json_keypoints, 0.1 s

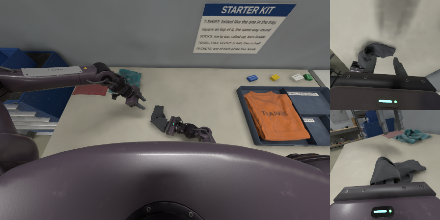R 368 40 47, 37 89 -28, 91 -40 -6, 4. L 456 132 129, 0 -45 -89, 100 0 0, 49. Base. Head 0 63. Camera 118 1 714, 45 0 -89, 0 -100 0
{"right": {"points": [323.8, -66.0, 80.4, 357.1, 45.1, 47.4, 379.1, 35.5, 45.9]}, "left": {"points": [456.2, 185.9, 235.8, 490.2, 132.4, 128.4, 421.6, 132.1, 128.7]}, "base": [0.0, 0.0, 0.000], "head": [-0.001, 1.100]}

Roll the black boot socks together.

{"right": {"points": [324.0, -66.1, 80.3, 358.2, 44.6, 47.4, 378.3, 35.8, 45.9]}, "left": {"points": [477.4, 148.1, 225.1, 507.4, 105.0, 112.5, 442.8, 104.7, 113.9]}, "base": [0.0, 0.1, 0.000], "head": [0.001, 1.099]}
